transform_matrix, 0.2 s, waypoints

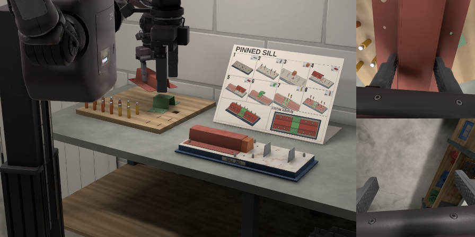R 349 -271 401, 0 0 -100, 0 100 0, 110. L 100 660 139, 0 0 -100, 78 62 0, 52. Base. Camera 593 -1474 746, -17 93 -33, 98 18 -1
right matrix: -1.000 0.000 -0.002 0.349 0.000 1.000 -0.001 -0.271 0.002 -0.001 -1.000 0.401; gripper: 0.110
left matrix: -0.621 0.784 0.002 0.100 0.784 0.621 0.004 0.660 0.001 0.004 -1.000 0.139; gripper: 0.052
base: 0.000 0.000 0.000

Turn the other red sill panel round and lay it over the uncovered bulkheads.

right matrix: -1.000 0.000 -0.001 0.349 0.000 1.000 0.001 -0.271 0.001 0.001 -1.000 0.401
left matrix: -0.429 0.903 0.002 0.135 0.903 0.429 0.002 0.615 0.001 0.003 -1.000 0.138; gripper: 0.042
